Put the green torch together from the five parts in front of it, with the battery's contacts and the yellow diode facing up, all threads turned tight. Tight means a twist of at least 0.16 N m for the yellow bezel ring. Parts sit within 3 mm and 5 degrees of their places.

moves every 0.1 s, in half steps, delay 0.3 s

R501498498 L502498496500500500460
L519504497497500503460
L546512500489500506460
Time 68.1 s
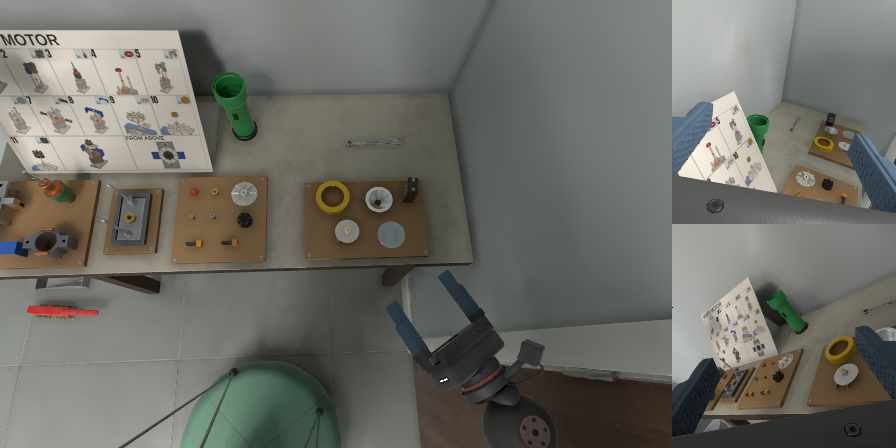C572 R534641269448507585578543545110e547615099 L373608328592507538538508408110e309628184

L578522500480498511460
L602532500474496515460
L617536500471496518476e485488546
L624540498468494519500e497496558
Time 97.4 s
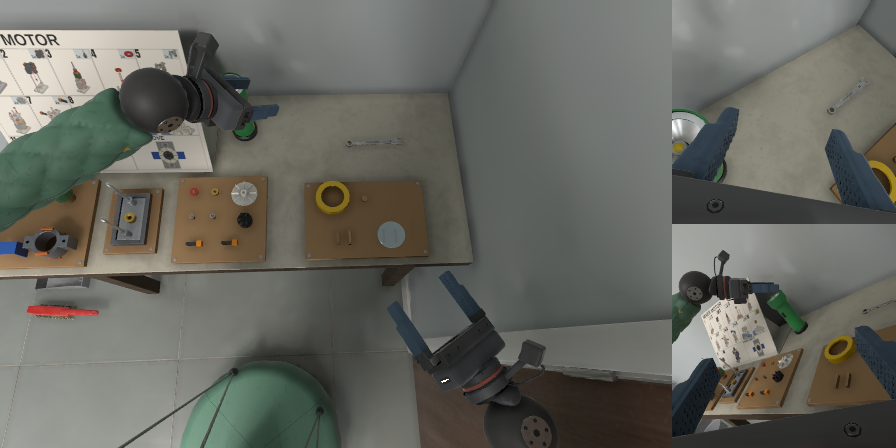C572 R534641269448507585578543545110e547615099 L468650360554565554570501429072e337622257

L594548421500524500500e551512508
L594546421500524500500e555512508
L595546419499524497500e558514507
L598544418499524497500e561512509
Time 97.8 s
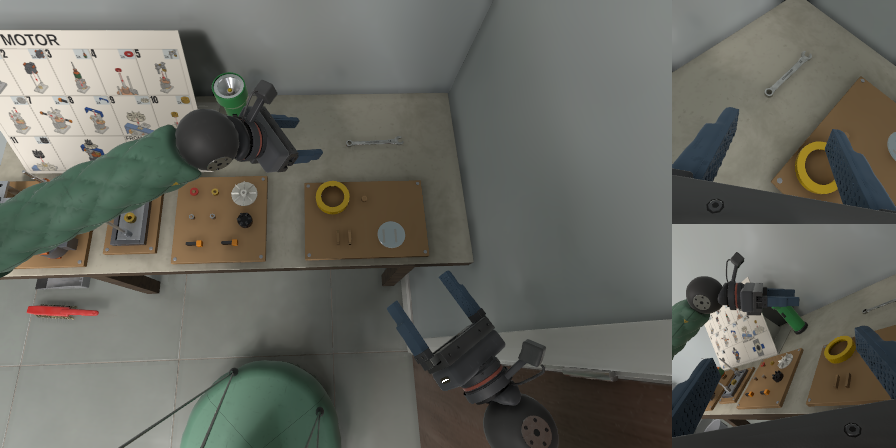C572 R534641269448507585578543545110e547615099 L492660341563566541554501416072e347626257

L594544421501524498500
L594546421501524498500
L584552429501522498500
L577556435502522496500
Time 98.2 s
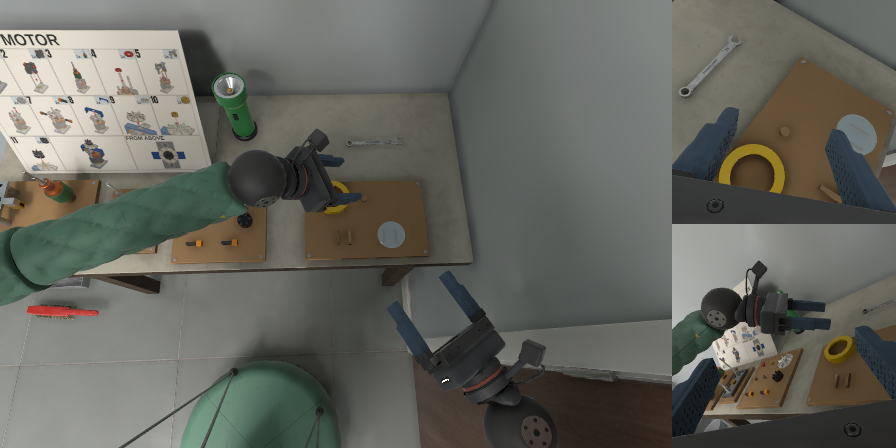C572 R534641269448507585578543545110e547615099 L513671324569566530539500408072e359629258

L552552455501518498500
L529544473499512497500
L509524489
L500508494500502500500
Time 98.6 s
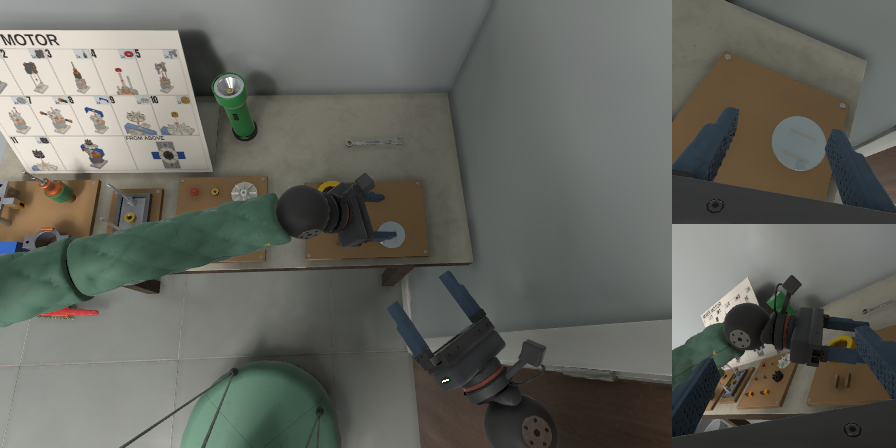C572 R534641269448507585578543545110e547615099 L532682309574564518523500403072e372631259

hold
L499496497
hold
hold
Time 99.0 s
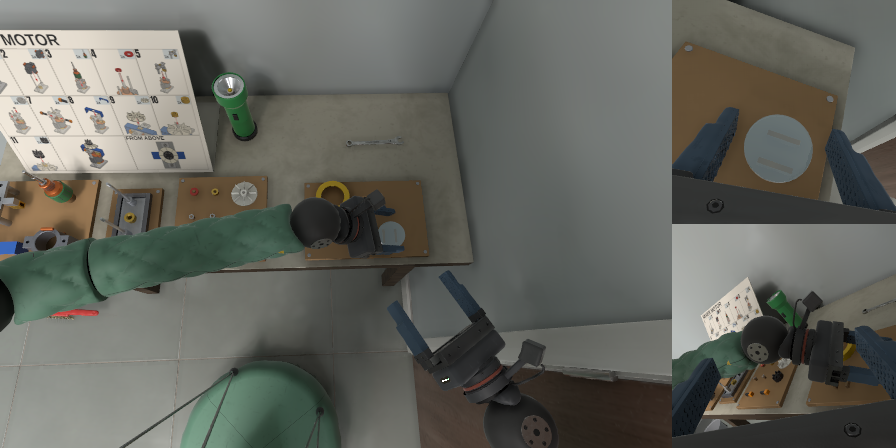C572 R534641269448507585578543545110e547615099 L536689306576564514518500402072e376631260

hold
L498498499
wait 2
L499496497
hold
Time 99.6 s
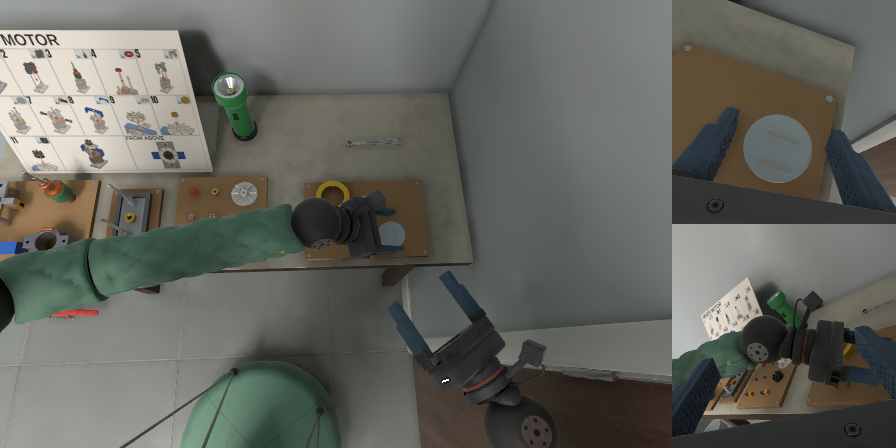C572 R534641269448507585578543545110e547615099 L536689306575564514518500402072e376631260

L499502497
L498512499
L498518499e508496508
L499512497
L498504499
hold
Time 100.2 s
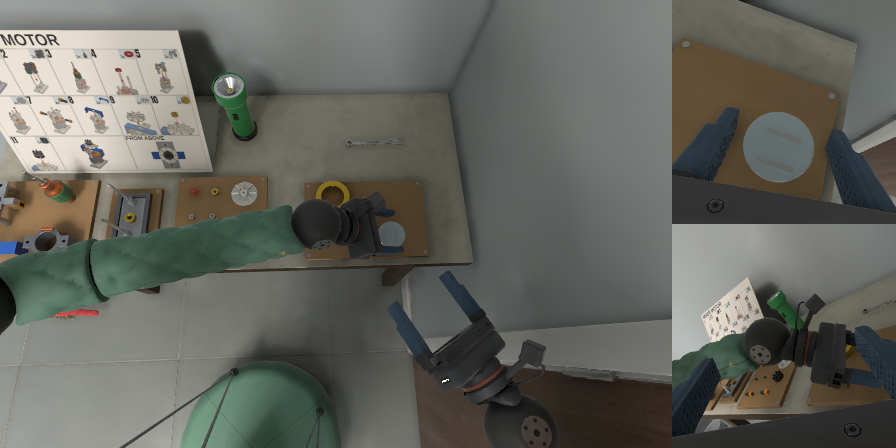C572 R534641269448507585578543545110e547615099 L536691306575564514518500402072e377631260

hold
hold
L499498497500500500485
hold
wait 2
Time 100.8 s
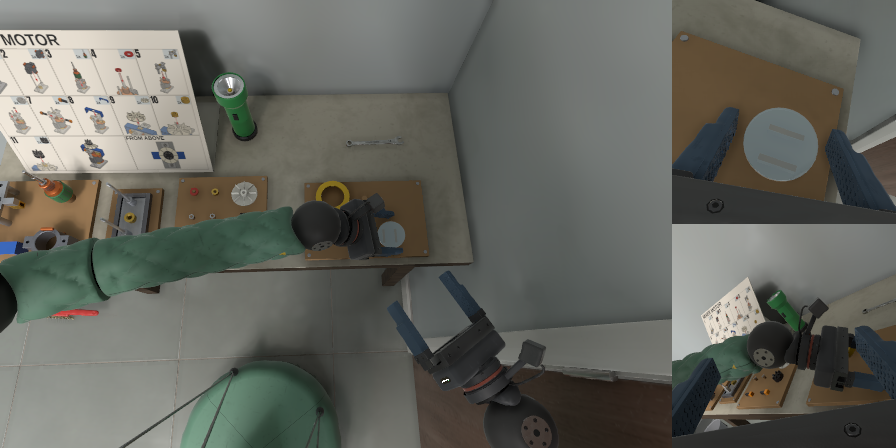C572 R534641269448507585578543545110e547615099 L536692306576564514518500402072e377631260

L496482498
L496458498
L492440503
L481432514500496500500
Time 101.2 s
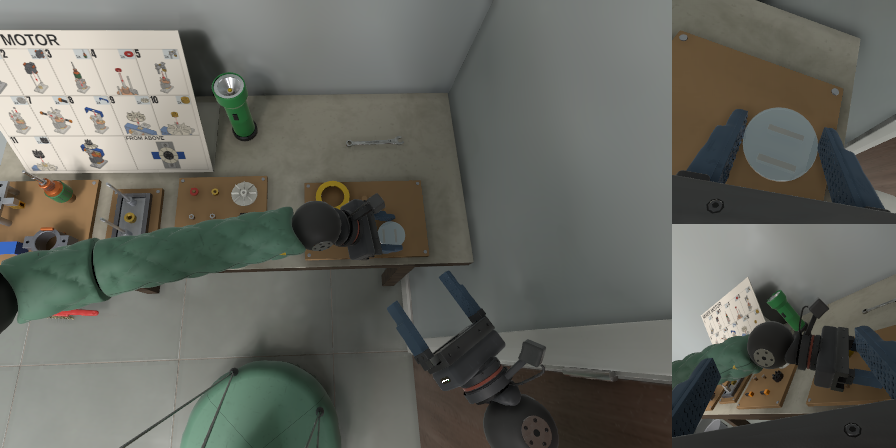C572 R534641269448507585578543545110e547615099 L536693306575564514518500402059e377631260

L456434531500490500500
L430444553499484502500
L413454567499478502500e444490500
L406458573499476502500
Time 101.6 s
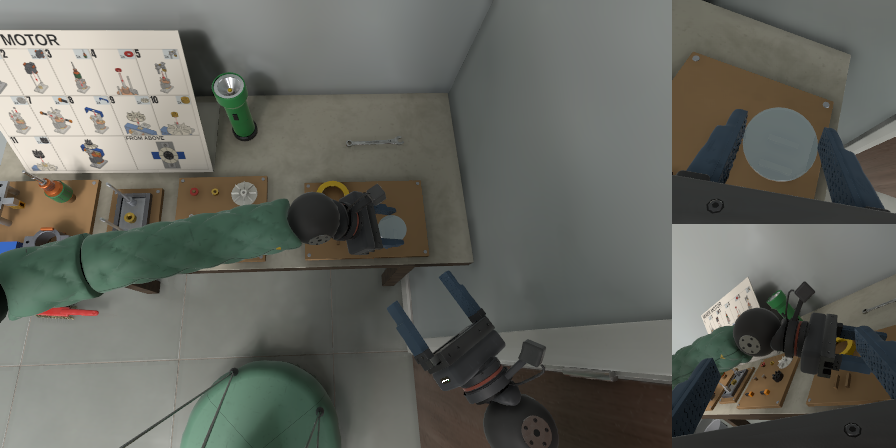C572 R534641269448507585578543545110e547615099 L534682307575564515519500402059e374630261

L407460571499478502500
L406460573499478502500
L405458575499476502500
L406458573502476501500
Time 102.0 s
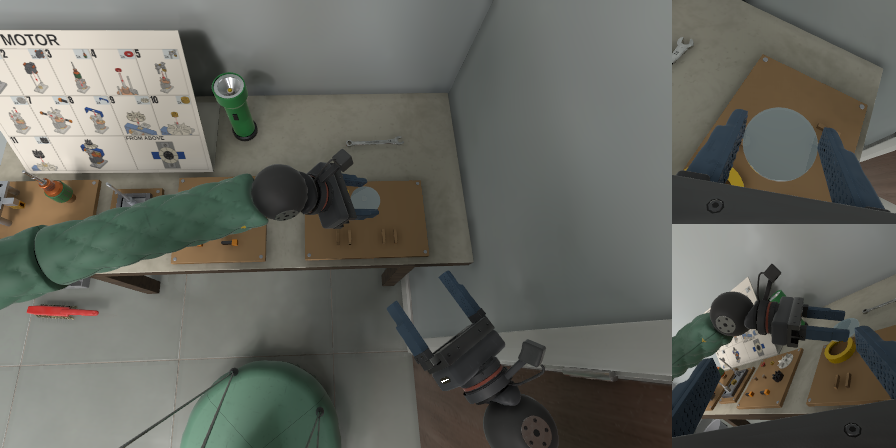C572 R534641269448507585578543545110e547615099 L518672320572565525533500406059e362628260

L403458574502476501500e451484499
L405458571500476500500e452482501
L404458572500476500500e456484501
L406458573503476499500e460486498
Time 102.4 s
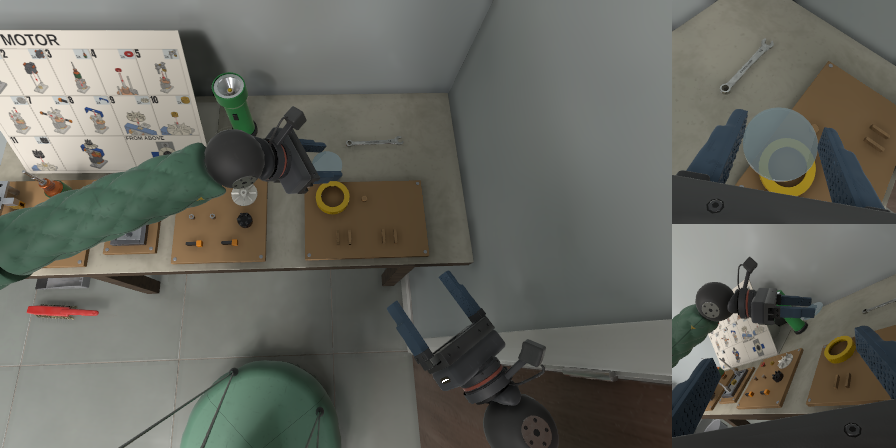C572 R534641269448507585578543545110e547615099 L498664336566566536548500412059e350626259

L405462575503476499500
L403474574503476499500
L402486573503478497500
L408500568503480497500
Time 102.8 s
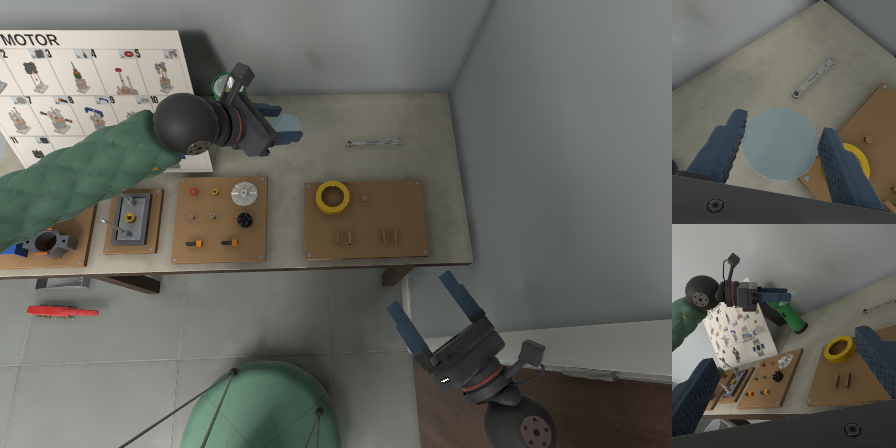C572 R534641269448507585578543545110e547615099 L478656352559566547563500422059e340623258

L421506558501482498500
L442508540501486498500e490496498
L464506524503490499500e494496500
L483500510e499500502
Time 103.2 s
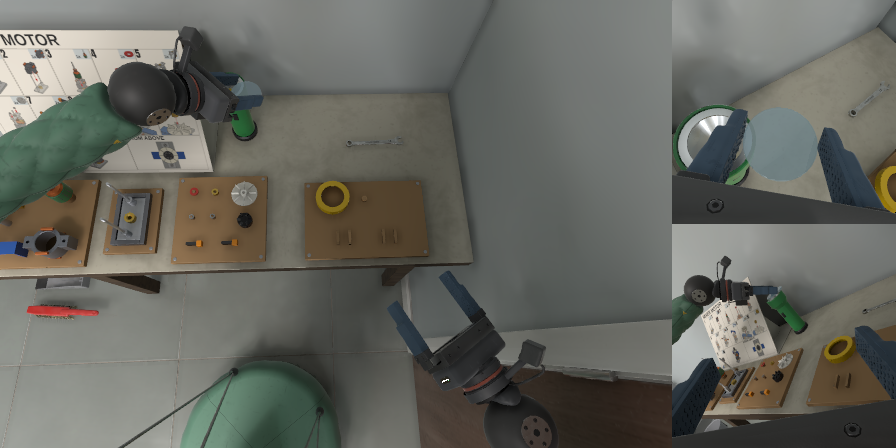C572 R534641269448507585578543545110e547615099 L458653367551564557574500433059e333621256

hold
hold
hold
L501502498
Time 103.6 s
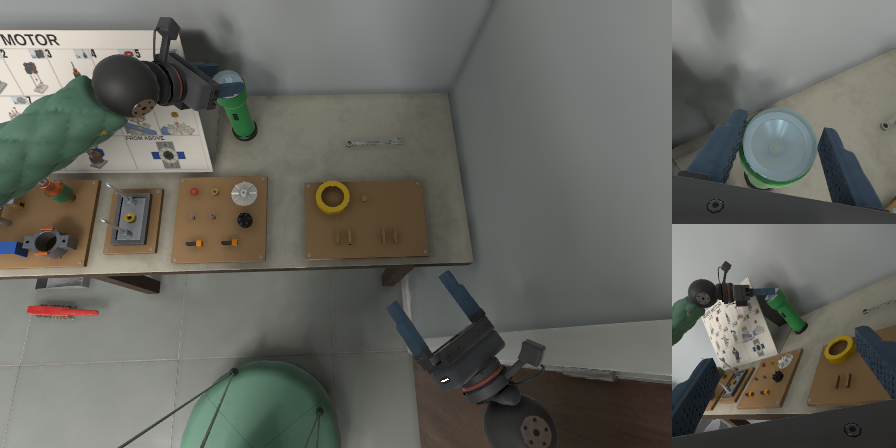C572 R534641269448507585578543545110e547615099 L450655374547564561579500439059e330620256

L500504500
L500504500
L498502499
L499504497
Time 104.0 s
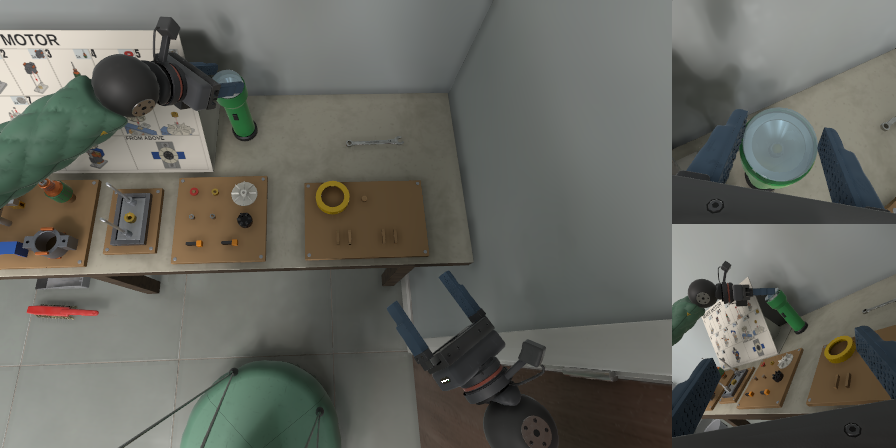C572 R534641269448507585578543545110e547615099 L450655374547564561579500439059e331620256

L499502497
L499500497
hold
hold
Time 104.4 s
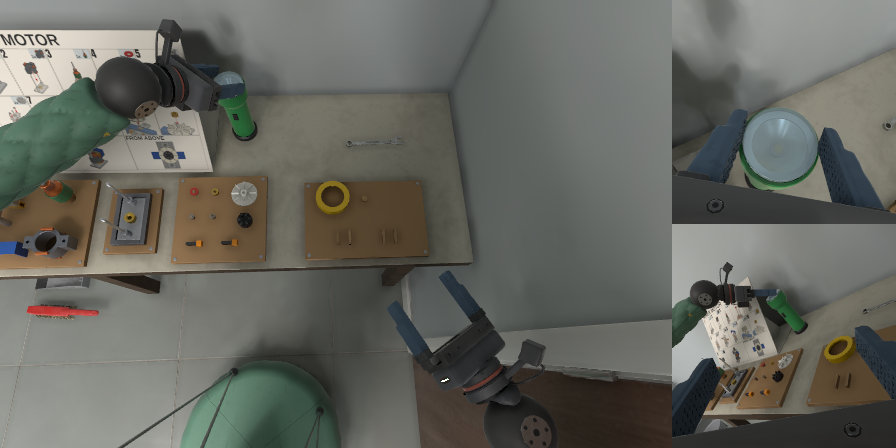C572 R534641269448507585578543545110e547615099 L450656374547564561579500439059e331621255

L499498497500500500507
hold
hold
hold
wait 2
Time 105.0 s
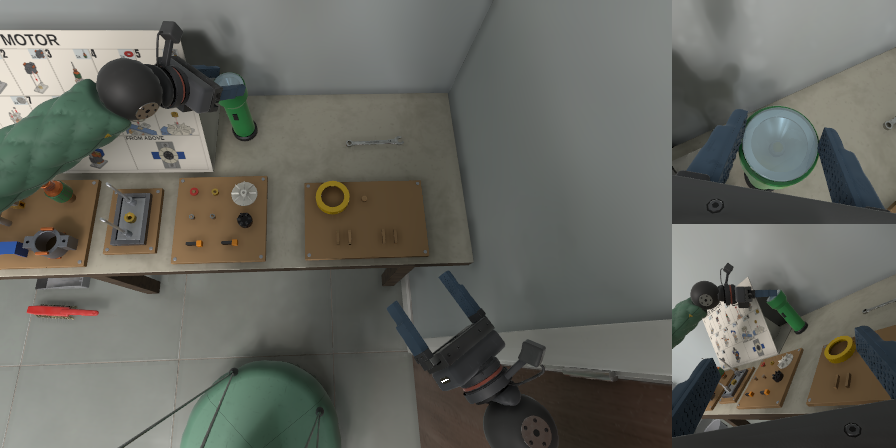C572 R534641269448507585578543545110e547615099 L450657374547564561579500439060e331621255

L502472496498500499500
L509450489496498500500
L538458466483494504500
L570482436470488509522
L590504421462484512500e588522524
